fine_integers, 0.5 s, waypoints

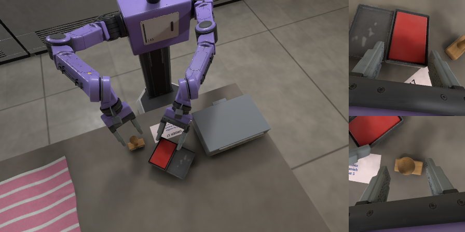R 659 -294 78, 48 15 -87, 31 -95 0, 62. L 717 -170 45, 54 -56 -63, -72 -69 0, 75. Camera 977 -234 768, -43 15 -89, 35 93 -2
65909,-29410,7786,-29233,-4575,-7831,6200,71704,-16978,4479,23544,-10059,11299,7528

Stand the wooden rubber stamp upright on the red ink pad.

67681,-28798,4890,-29237,-4582,-7835,6200,69402,-16538,7497,22738,-11163,10897,6530
